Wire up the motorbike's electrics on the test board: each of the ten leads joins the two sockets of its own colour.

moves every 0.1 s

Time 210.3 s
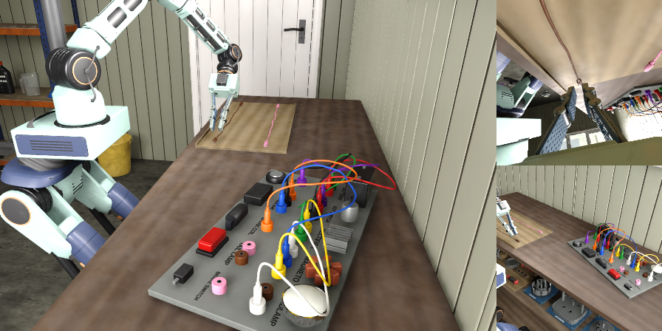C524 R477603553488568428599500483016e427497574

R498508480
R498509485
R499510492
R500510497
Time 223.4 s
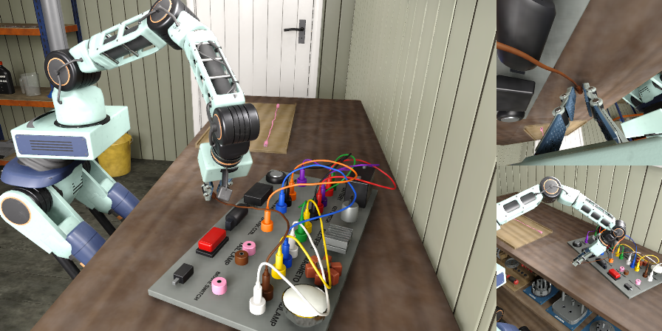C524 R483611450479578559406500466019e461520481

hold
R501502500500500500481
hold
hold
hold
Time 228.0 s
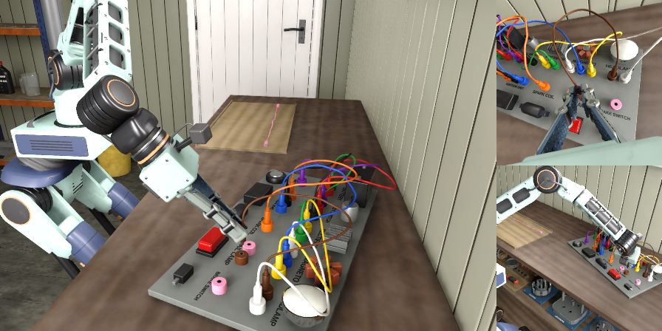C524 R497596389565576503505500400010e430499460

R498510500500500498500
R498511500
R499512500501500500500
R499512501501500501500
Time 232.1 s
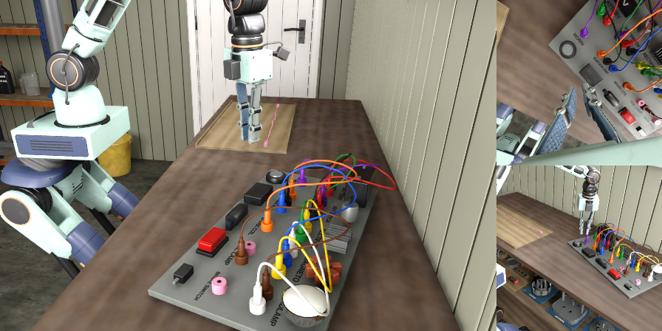C524 R504576458502600501562499422016e437480511

R510501558492488510500e504502535
R510501557492489510500e506505534
R511501558491489510500e506508535
R510501557490489509500e506510535
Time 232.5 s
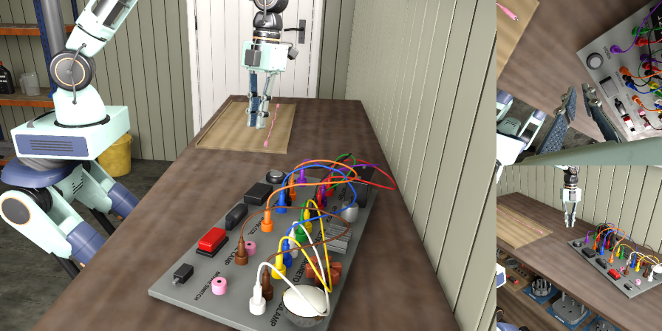C524 R508576484488598486575500434016e439482526

R510501557490488508500e506512535
R510502557490488508500e507515535
R510502558490489508500e508519536
R509504558490489507500e508523536
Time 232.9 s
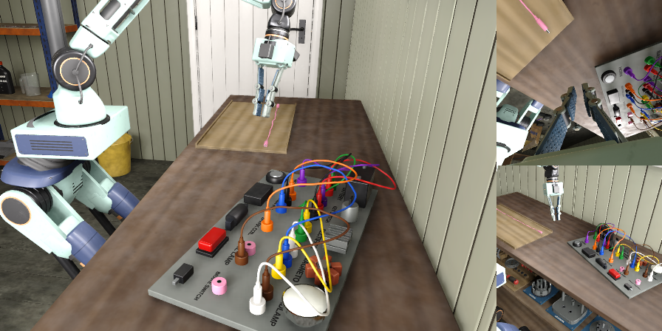C524 R513576509481593468585500448016e442488542

R509507557489488506500
R508514555488487506500
R508522551487487506500
R507530545487488505500
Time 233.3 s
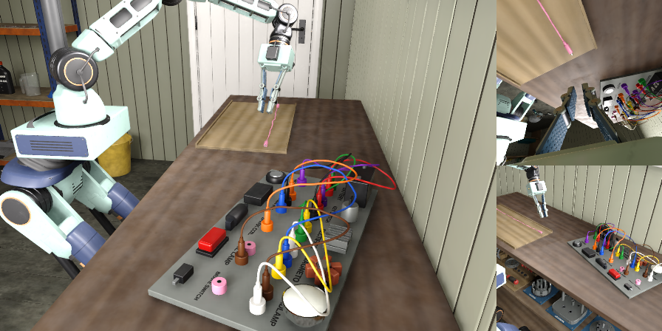C524 R516582533480583448594500465016e446502558

R506536539487488504500
R504536530488489503500
R503533522491491502500
R502526515494494502500
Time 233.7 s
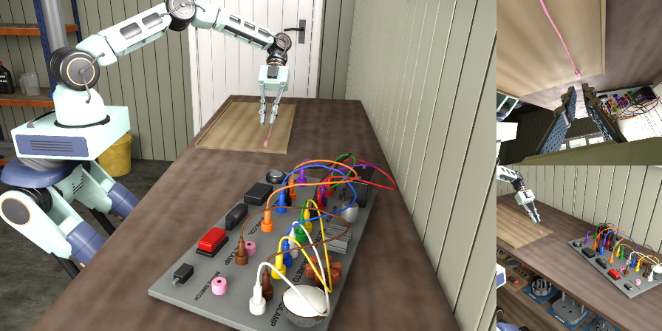C524 R518595546485572432598500479016e448520570

R501517509496496501500
R501509505498497500500
R500503501
hold
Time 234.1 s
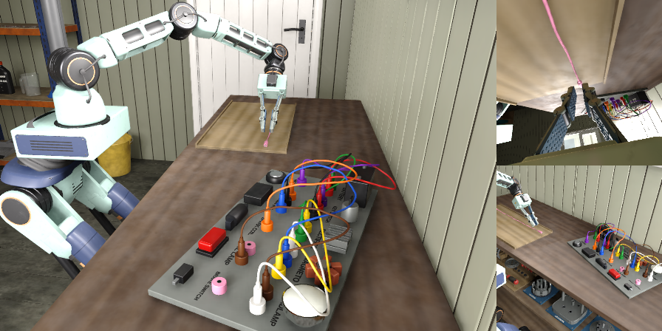C524 R519602550489568427599500485016e448525573

hold
hold
R500500497
R499501492501500500500
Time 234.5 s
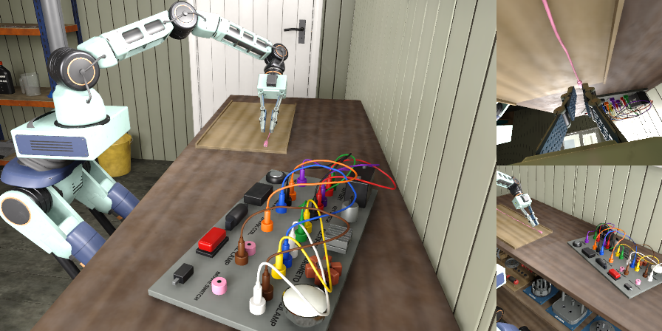C524 R519602549489568428599500485016e448524573

R498502485e496490499
R497503480502500500500e495487499
R497506482e496490498
R498508486
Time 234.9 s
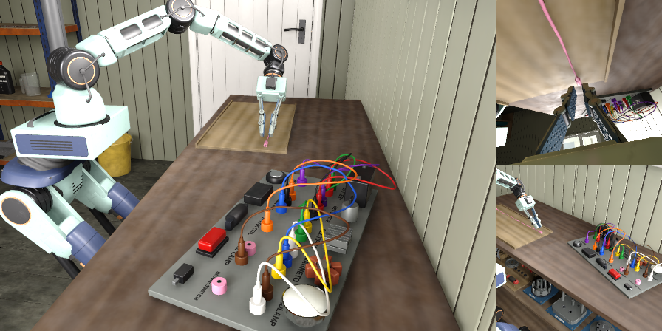C524 R518603543489570429599500484016e447520572

R499509492500499500500
R499509497
R500509500
R500507501
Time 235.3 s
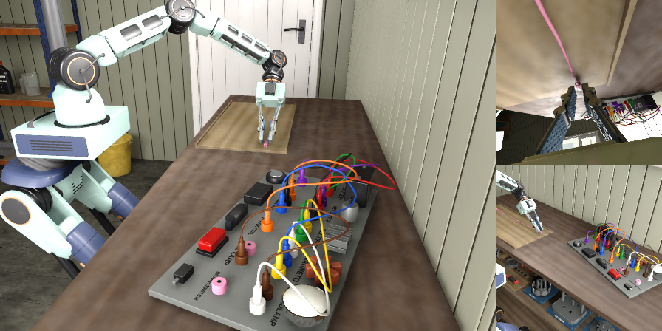C524 R517607540489570429599500485016e447521572

R500504500
hold
R500500500
hold
R500500500500500500484
hold
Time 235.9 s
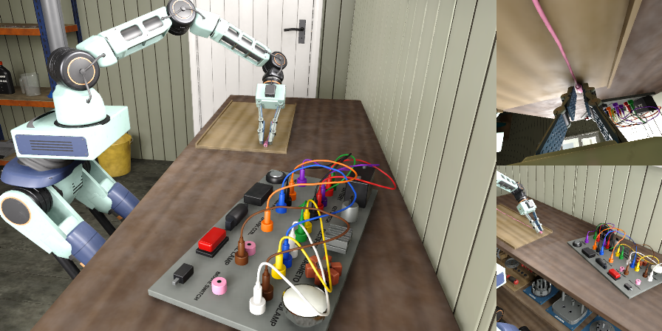C524 R517609540489570429599500485015e448521572

hold
hold
hold
hold
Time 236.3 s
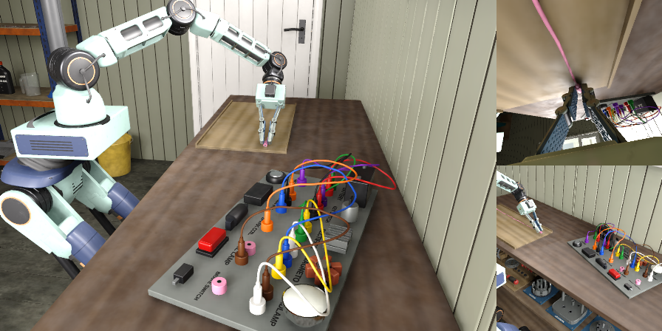C524 R517609540489570429599500485011e448521572

R500499500
R500495499501500500500
R499488497503501499500
R498477494505501499500
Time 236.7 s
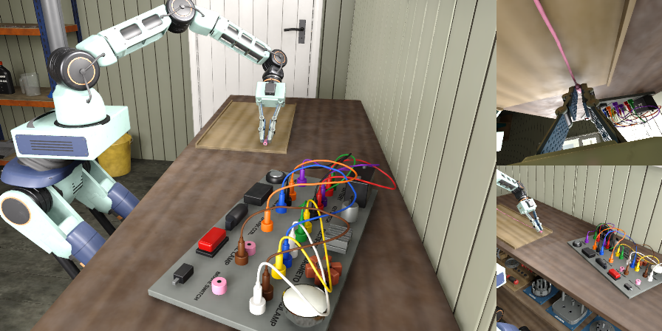C524 R517606540489571430599500485010e447518571

R496468489507502499500
R489463481509506498500
R482462472511510498500
R476464465512513497500
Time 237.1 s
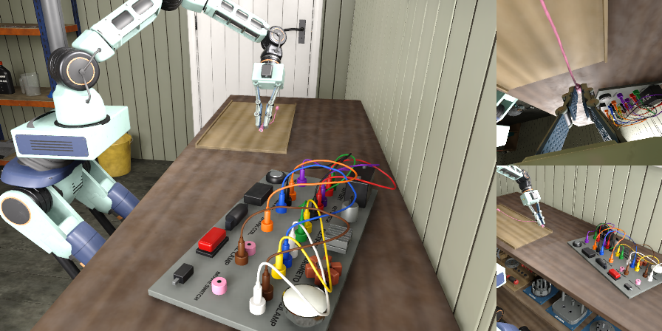C524 R513591531487580442597500477010e442500562

R473469460512515497500
R471477456512515496500e480462465
R469485452512515496500e479466465
R468492451512515495500e479470464
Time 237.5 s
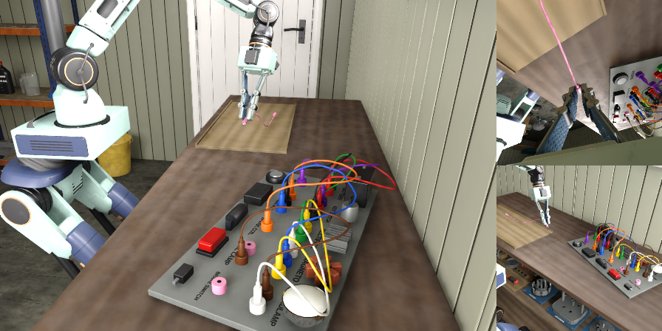C524 R502581515482589459591500459010e433483546

R469495449511515494500
R470496448510515493500
R472496448510515493500
R475496447510515492500
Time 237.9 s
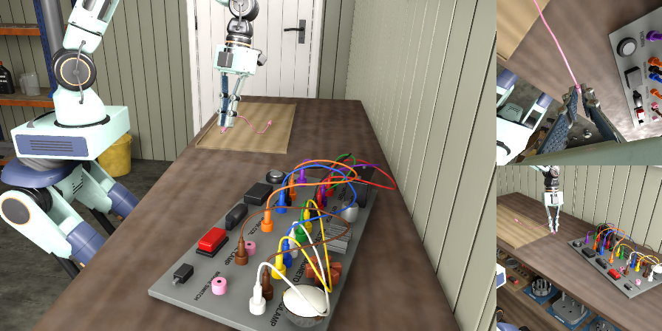C524 R488579492484596479579500439010e424472530

R478496445509515491500
R481495444509515491500
R483494443508516490500e496497475
R486494442507516489500e500500476
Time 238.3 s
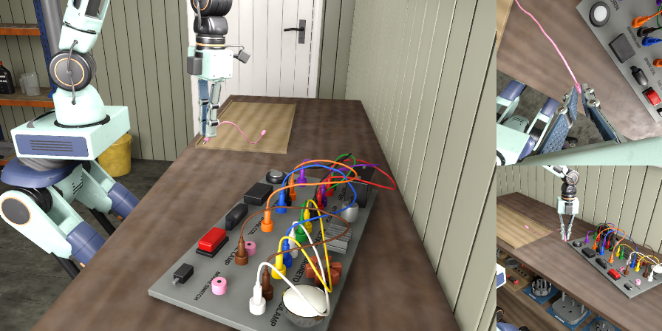C524 R478577465496600498561501421010e420469517

R487495443506515489500e503502474
R488495442506515488500e504504471
R488494442505515488500e505506470
R489495443505516487500e505508469
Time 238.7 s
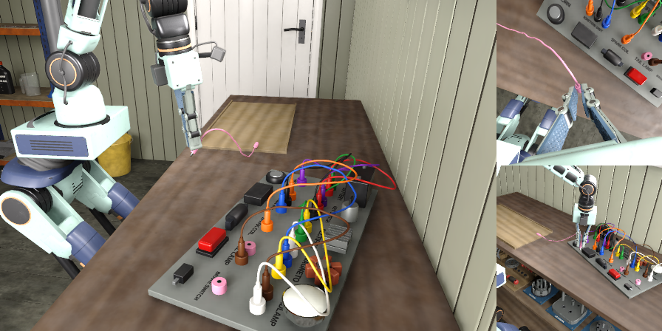C524 R472575439514599507541501409010e422471504

R492496444504516487500
R501496446503516487500
R512496450502516486500
R525498456502516486500
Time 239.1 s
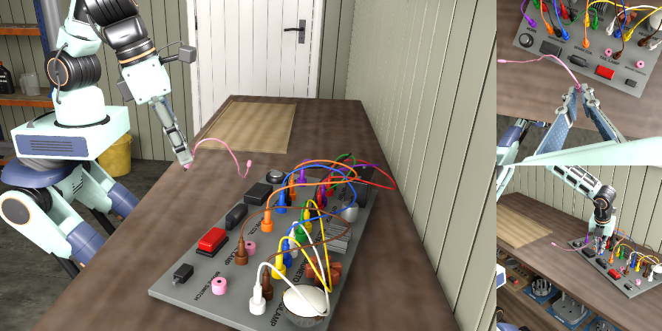C524 R472573419532594508521501402010e425476490

R535499463501515487500
R544501469500514488500
R547504475499514488500e515514490
R540517481498515487500e513512493
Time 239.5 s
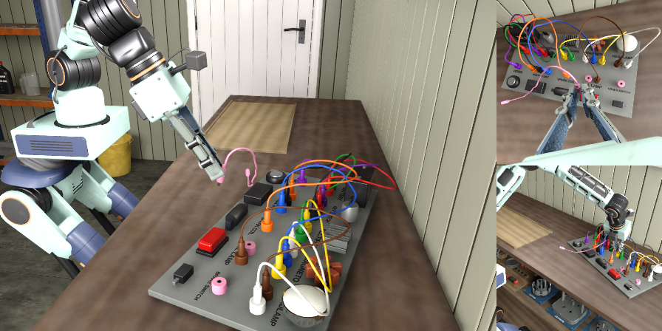C524 R490573402552585499497501400010e430483481

R530531487498515486500e508509493
R516538493498514488500
R506538498498511491500
R501531502498507495500
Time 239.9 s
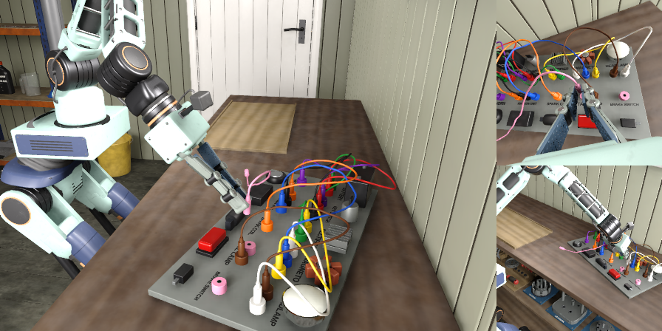C524 R498588397565574486478501402010e433487478

R500523502499504498500
R501515502
R501511502
R500506501
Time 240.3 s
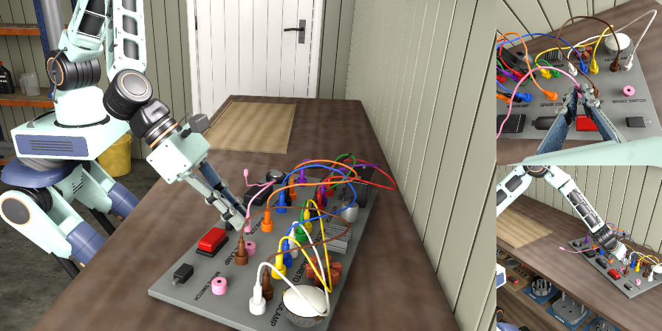C524 R498595398566573483475500403010e434489476

hold
hold
hold
hold
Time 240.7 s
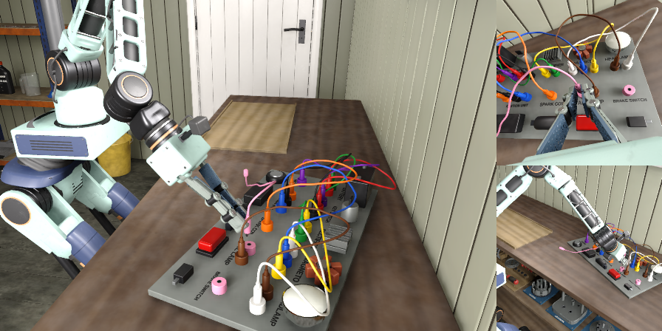C524 R498596398566573483475500403010e434489475

R501502500500500499500
R502506500501500498500
R501509499
R501510499501500499500
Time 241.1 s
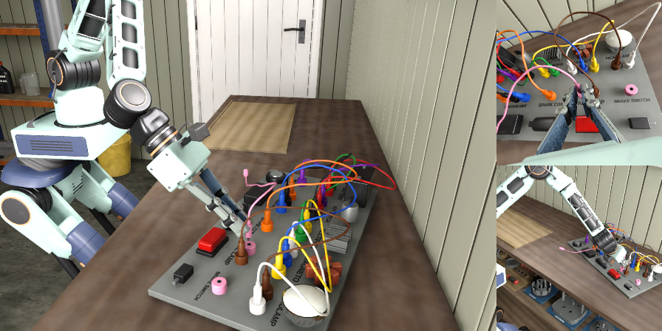C524 R499598397567572484475502403010e435491474

R501511500
R500511501500500501500
R499512502501500502500
R498516503501500503500
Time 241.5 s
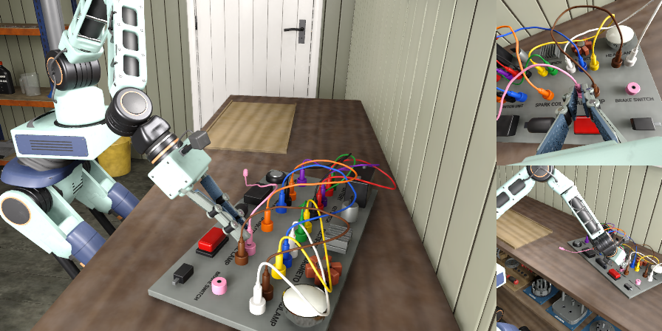C524 R499602397568572483475502403010e436493472

R498517504502499504500
R497517504
R497515504
hold
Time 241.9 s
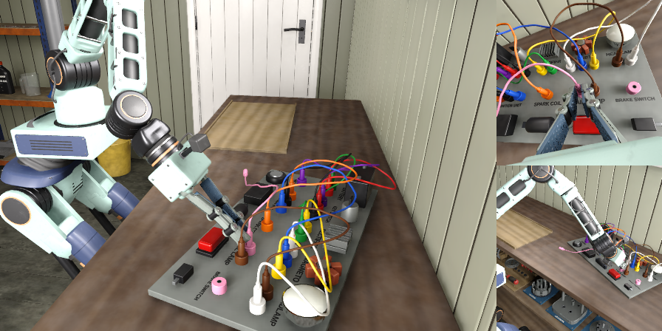C524 R499603397568572484475501403010e436493472

R498510503502500503500
R499506502501500502500
R500501502501500501500
R500497501501500500500
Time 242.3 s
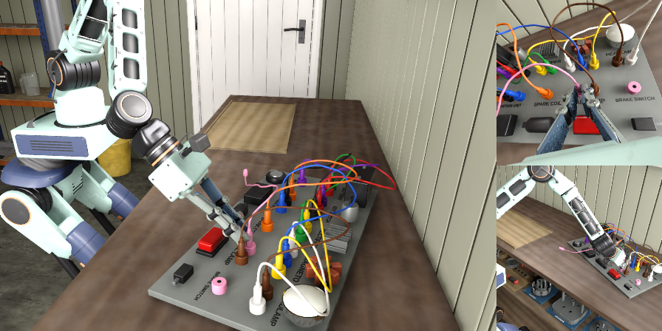C524 R499603397568572483475501403010e436493472

R500496501
hold
hold
R500496501500500499510
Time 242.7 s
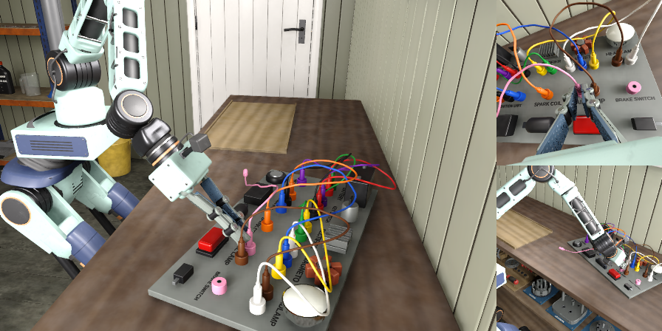C524 R499602397567572484475502403010e436493472

R500496501500500499508
hold
hold
R499499500
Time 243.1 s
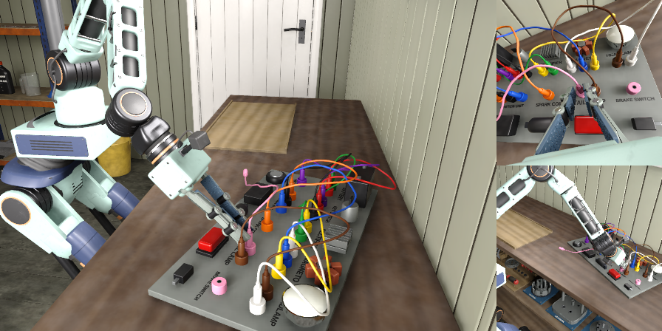C524 R499601397568572484475502403019e435492472

R496494501
R493486503499500501500
R490477505499501501500
R490469512500505504500
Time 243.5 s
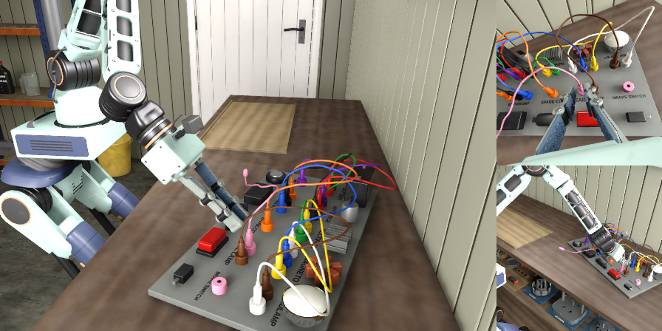C524 R495594399567572482473501404019e432488476

R493464521503508509500e492472542
R499463529505511514500e498476551
R503469532506513516500e504484552
R505476532508515517500e513495547
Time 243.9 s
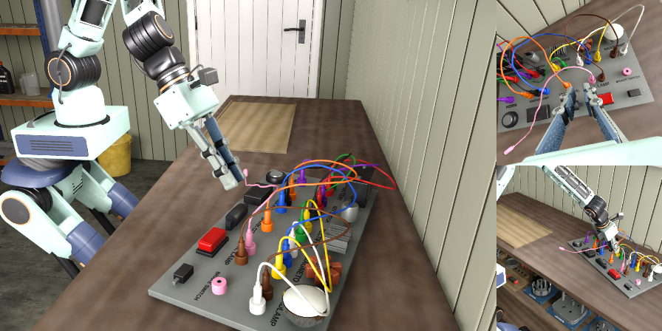C524 R495581410551583478459501409019e430477495

R505484532509516517500e521506540
R505491531510516517500e527513532
R505496531511516516500e529519523
R505500530512516516500
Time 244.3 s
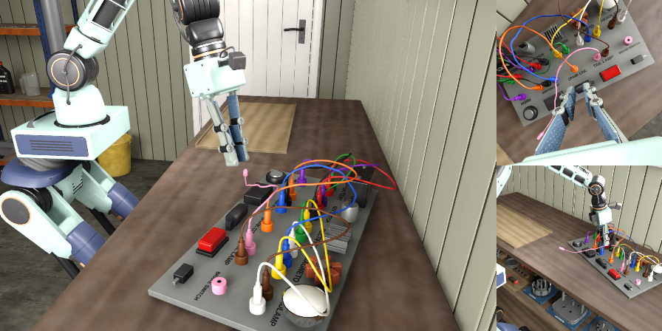C524 R497575425521596484436501423019e440482510

R505501530513516515500
R505500530514515514500
R505500529515515513500
R505501528516515512500
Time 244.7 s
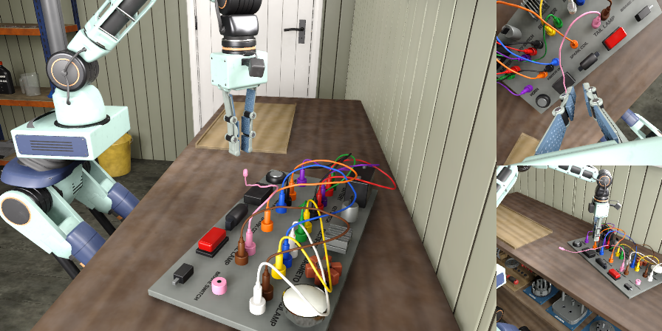C524 R499575438499600502420500440019e450491509

R505502528517515511500
R504502528517515510500
R504503528518516509500
R504505527518516507500
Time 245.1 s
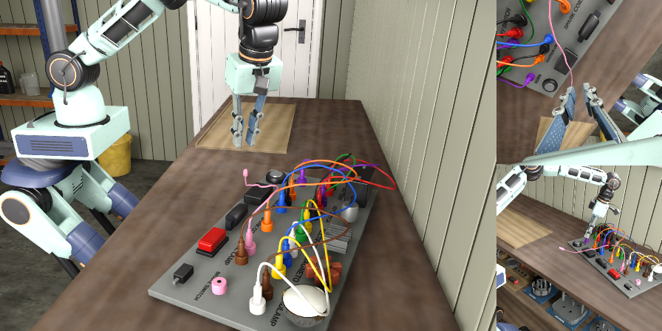C524 R500576450488595528408500461019e455500501

R504510526518515506500e508518482
R503515527519515505500e508518484
R502522527519515504500e505515484
R501528525518515503500e500509482
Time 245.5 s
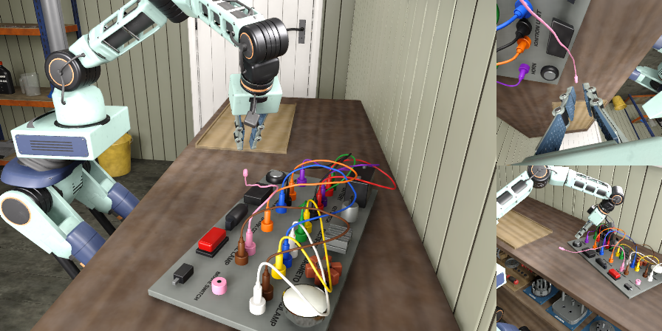C524 R501584462491583555402500482019e458507494

R501534525517514502500e501510484
R501535521514511501500
R501533517510508501500
R500525511507506500500
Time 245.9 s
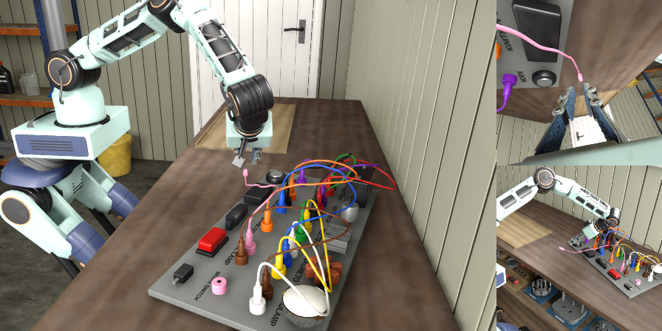C524 R502599470498570571400500498019e460512489

R500516507504504500500
R500508503502502500500
R500503502
R500501500
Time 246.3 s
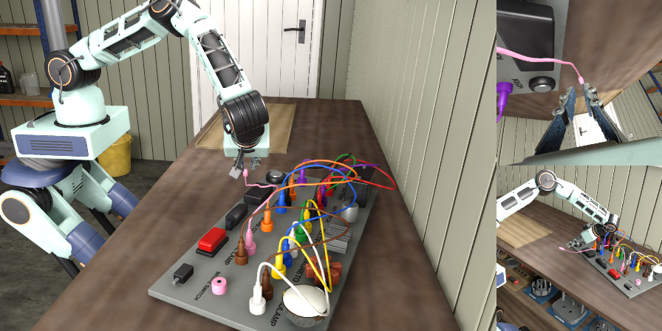C524 R502602472500568573400500501019e460514487

hold
hold
R499501504
R499504509
R498507516499500500500
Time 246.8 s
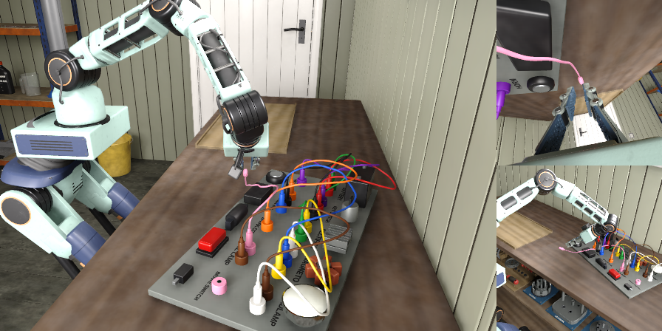C524 R502603473501568573400500501019e460513488

R497510522498500500500
R498511522
R499511517
R499512509
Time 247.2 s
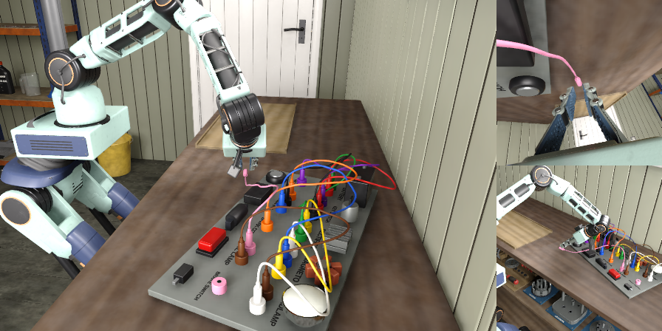C524 R501607481501569572400501501019e461511495

R499511503
R500509500
R500507500
R500504500
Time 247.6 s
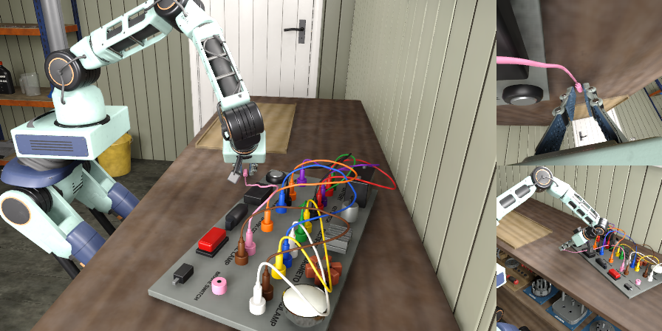C524 R501611483501569572400500501019e462513494

hold
hold
R500501500499500500481
hold
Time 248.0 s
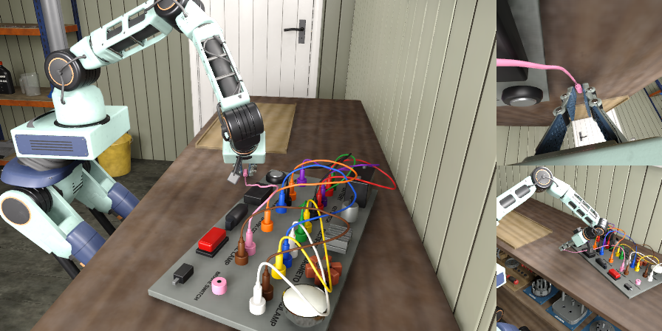C524 R501611483501570572400500501012e462513494

hold
R500501500
hold
hold
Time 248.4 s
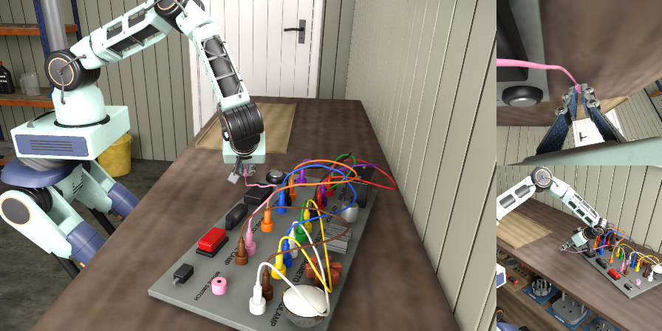C524 R501611483501570572400501500010e462513495

hold
hold
R500496499499500500500e500498505
R500489498498500500500
R500477496495499500500
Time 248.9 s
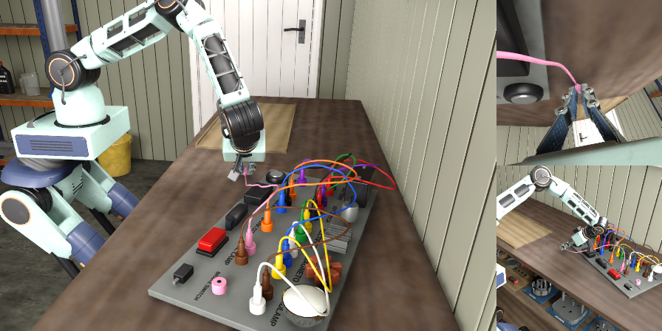C524 R501609482501571571400501501010e462511496

R500468493493498500500
R501460487490494500500
R501457480488490500500
R502456475486487499500e492485511
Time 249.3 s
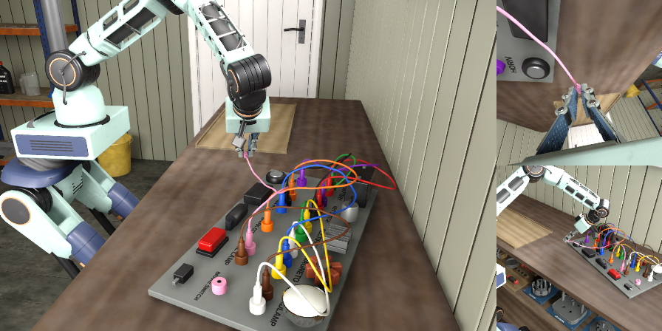C524 R501593477496581559400501492010e457501501

R501459472485485498500
R500465469485484497500
R499471464484484496500
R499480460485484495500
